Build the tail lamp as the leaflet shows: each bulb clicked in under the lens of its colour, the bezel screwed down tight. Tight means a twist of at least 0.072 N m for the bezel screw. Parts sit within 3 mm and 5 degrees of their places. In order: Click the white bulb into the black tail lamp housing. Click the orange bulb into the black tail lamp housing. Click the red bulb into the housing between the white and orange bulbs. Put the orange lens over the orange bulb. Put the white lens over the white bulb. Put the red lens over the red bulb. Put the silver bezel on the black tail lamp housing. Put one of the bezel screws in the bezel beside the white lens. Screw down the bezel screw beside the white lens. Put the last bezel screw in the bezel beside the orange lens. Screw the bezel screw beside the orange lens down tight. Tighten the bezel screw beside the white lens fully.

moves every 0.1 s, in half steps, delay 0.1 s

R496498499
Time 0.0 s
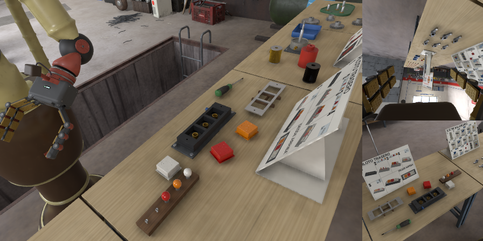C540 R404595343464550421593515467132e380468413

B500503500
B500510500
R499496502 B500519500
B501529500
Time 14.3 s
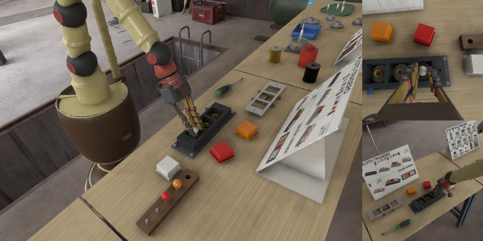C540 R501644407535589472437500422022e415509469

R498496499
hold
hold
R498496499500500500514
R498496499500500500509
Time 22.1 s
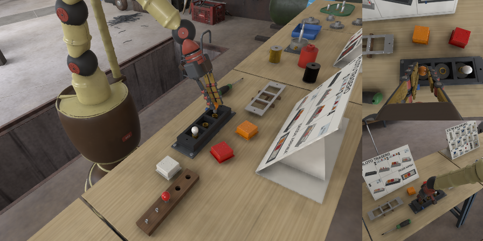C540 R522637433535590472438500422022e419509479

hold
hold
R498510501
R498522501
R498526501
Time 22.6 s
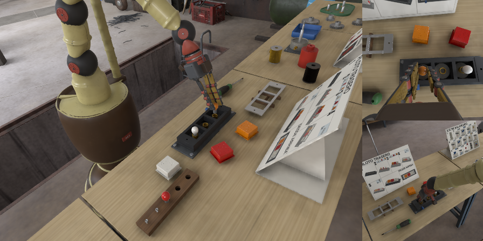C540 R522639433535590472437500422022e420509479

R498520501
R498514501
R498512499
R498512499
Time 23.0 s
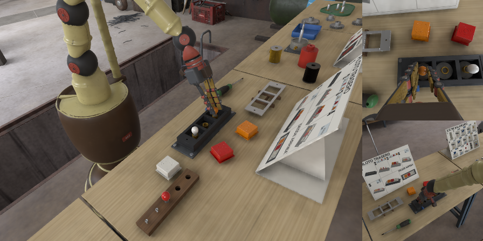C540 R522644433535590472438500422022e423511478

R498510499
R498504501
R498498501500500500500
R498496501
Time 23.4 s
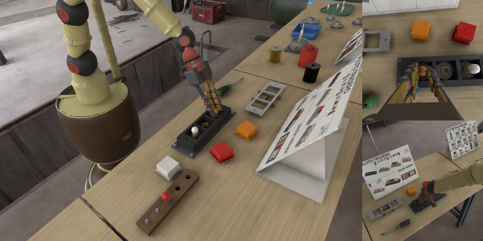C540 R522644433535589472437500422022e424512477

hold
hold
R498496501500500500514
R498496499500500500509
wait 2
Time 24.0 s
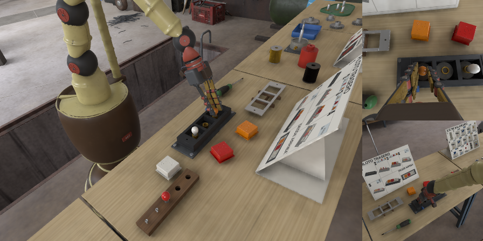C540 R522644433535589472437500422022e423511478

hold
hold
R496484501
R498462501
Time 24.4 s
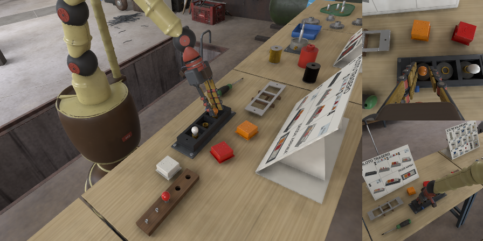C540 R522644433535589472437500422031e423512478

R491440487500500500505
R480432463
R465444433
R457468412
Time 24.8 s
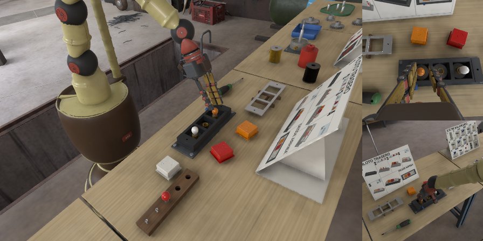C540 R521635430535589472437500422031e417508479

R450490402
R451498398
R449498397
R449496397
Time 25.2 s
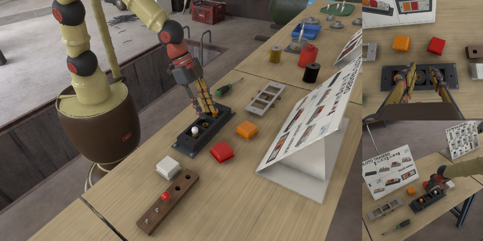C540 R512631411535590472438500422036e413507473

R449496397
R449496397
R449496397
R449496397498500499500
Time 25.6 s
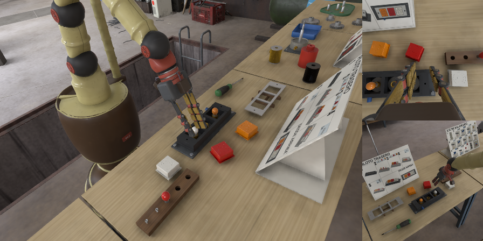C540 R501631390535590473438500422036e411509466

R448496399
R449496397
R448498399
R451498398
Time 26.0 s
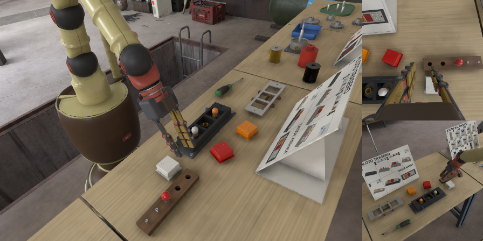C540 R491631369535589473438501422036e410511457

R452500400
R452500402
R460510424
R477524458
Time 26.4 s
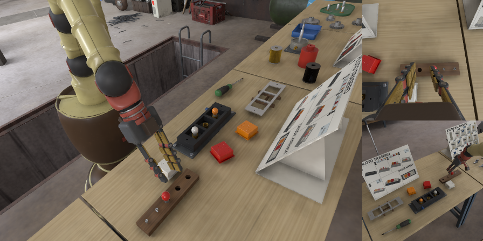C540 R481631348535589473438501422036e409515445

R491528487
hold
hold
hold
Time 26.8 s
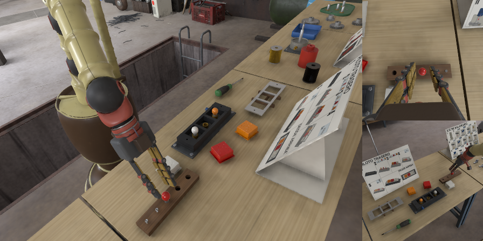C540 R478636342535589472438500422036e409518440

hold
hold
hold
R503496505
hold
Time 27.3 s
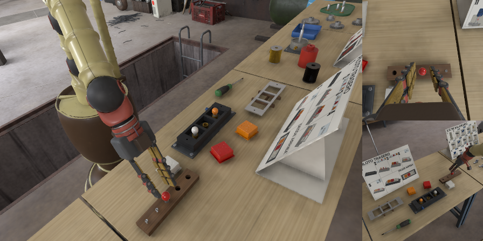C540 R478636342535589472437500422036e409518441

hold
hold
R498512501
R496528501
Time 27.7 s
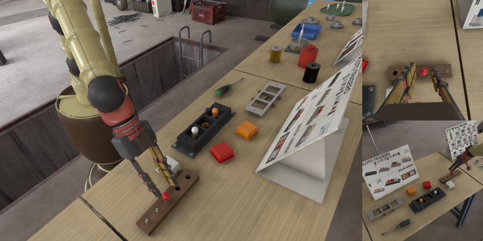C540 R478636343535589472437500422036e409518441

R498540501
R499536502500500500482
R499528504
R497516503
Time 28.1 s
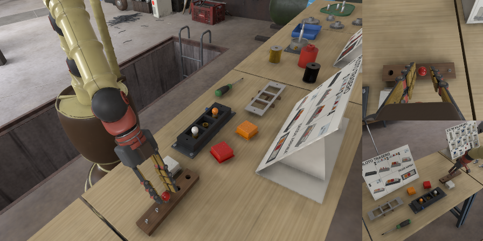C540 R478644343535590472437500422036e411521438

R498506501
hold
hold
hold
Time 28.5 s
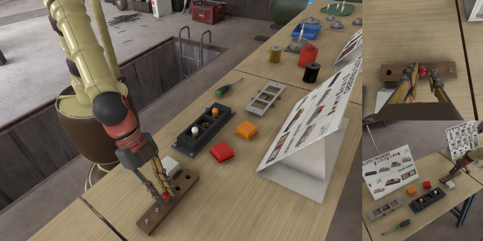C540 R478646342535589472437500422022e411522437

hold
R499498504500500500494
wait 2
R499478502
R500456506
R508430521
R516422544
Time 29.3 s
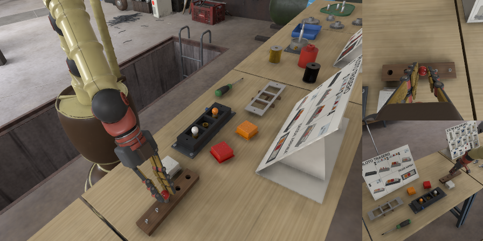C540 R478643343535589472437500422022e411520438

R529432571
R537454592500500500500
R541474602
R542484604
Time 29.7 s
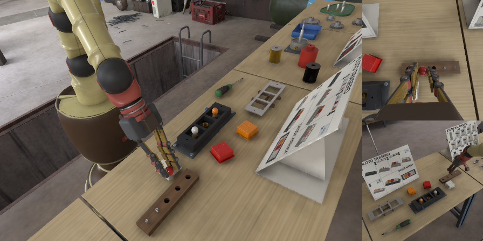C540 R483630355535589471437500422022e408513451

R542492604
R542496604
R542498604
R542498604
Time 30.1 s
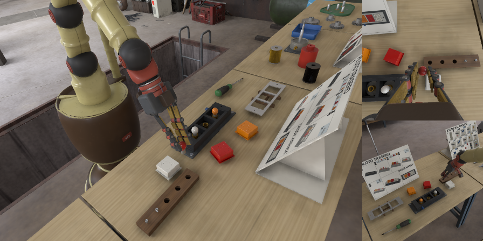C540 R492628376535589471437499422022e408509462

R542498604
R542496604
R540496604
R541500602
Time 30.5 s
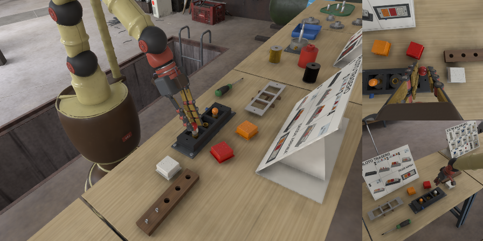C540 R502628398535589471437499422022e408507471

R538514597
R533528585
R521538554
R508540523
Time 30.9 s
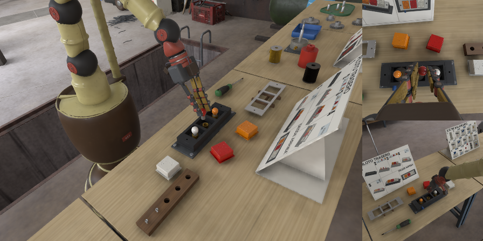C540 R510631418535589471437499422022e410507477

R499528504
hold
hold
hold
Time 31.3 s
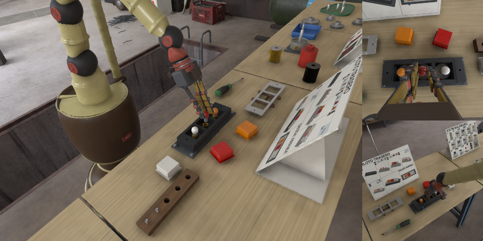C540 R512637421535589472437500422022e413509476

hold
hold
R496498499
R495496496
hold
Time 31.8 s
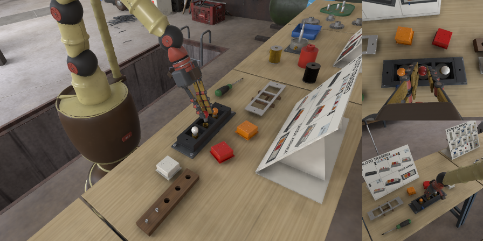C540 R512637421535589472437500422022e413509476

hold
hold
R498510499
R498522499
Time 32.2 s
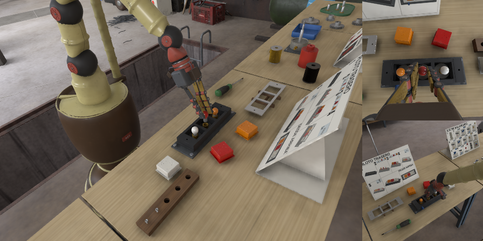C540 R512637420535589472437500422022e413509476

R498528499
R498522499
R498516501
R498512501
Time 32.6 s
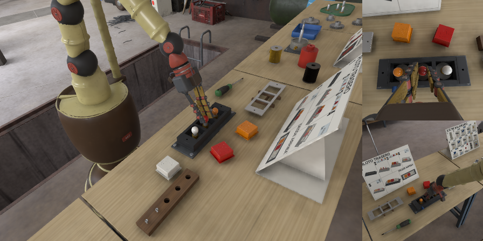C540 R512643420535589472438500422022e416510474

R498512499
R496510499
R496504499
R496498499
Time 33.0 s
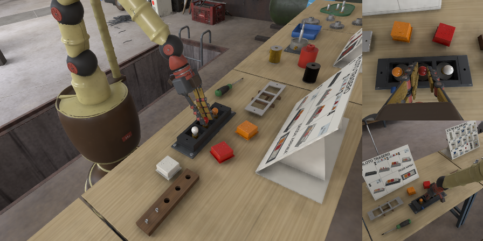C540 R512644420536589471438500422022e417511474

hold
hold
R496496499500500500515
R496496499500500500509
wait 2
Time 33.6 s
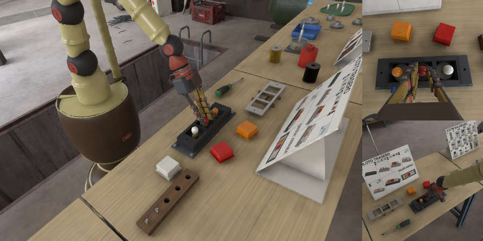C540 R512644420535589472437500422022e417511474

hold
hold
hold
hold
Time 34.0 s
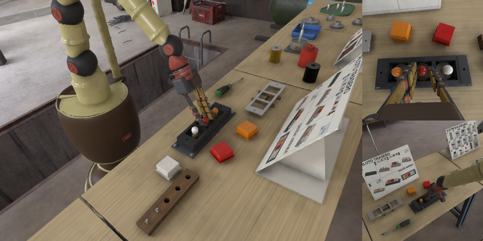C540 R512644420535589472437500422031e417511474

R498494501
R498476501
R502452501500500500540
R522432496500502500540
R545430488500506500540
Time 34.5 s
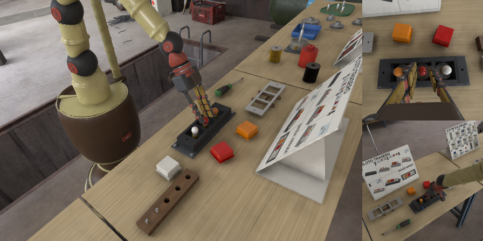C540 R512640420535589472437500422031e415510475

R577450481500510500540
R596476478500512500540
R605494477498514499540
R605498477499514498500
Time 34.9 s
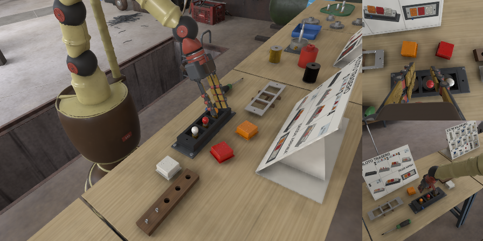C540 R526630417533589470433500426043e422511474

R598510479499514496500
R583524481499512496500
R551538488
R523536494499502498500
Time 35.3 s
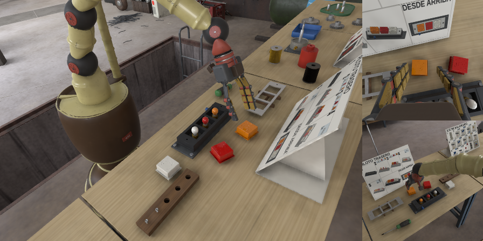C540 R546634412530589466426500433075e438521469

R501522498
hold
R496498501
hold
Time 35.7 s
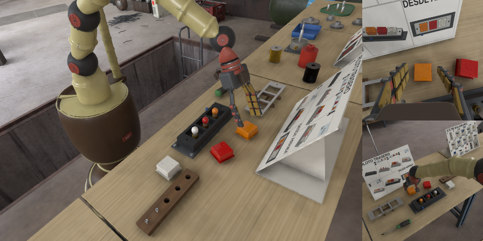C540 R550639412530589466425500434075e442524468

R498500499
R498512499
R498526499
R498538499
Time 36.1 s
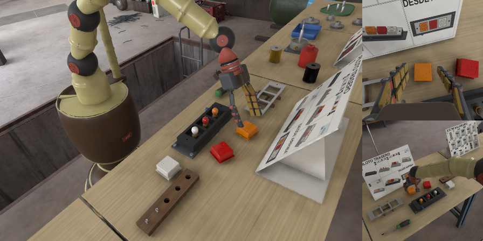C540 R550640412531589466425500434075e443524468

R498538499
R498532499
R498520499
R496506499
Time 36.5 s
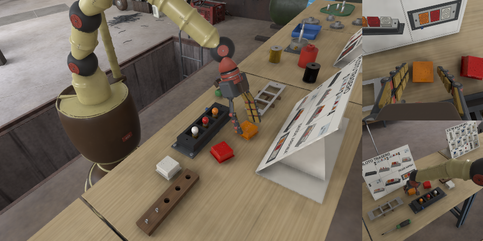C540 R550649412530589466425500434075e446527467

hold
hold
hold
R498496501500500500470
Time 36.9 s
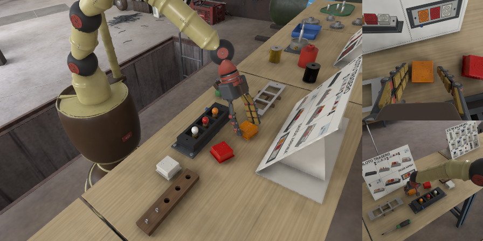C540 R550650412531589466425500434075e446528467

hold
R498496499
hold
hold
